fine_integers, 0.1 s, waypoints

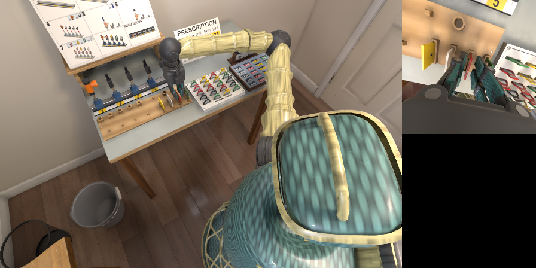R 524 -480 58, 0 0 -100, -72 -70 0, 20. Base. Camera 232 148 817, 14 -49 -86, -97 -26 -1
52397,-47961,5832,-28909,12235,56,2011,0,0,0

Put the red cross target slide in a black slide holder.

52379,-47954,5904,-28852,12264,53,13,81,1,2
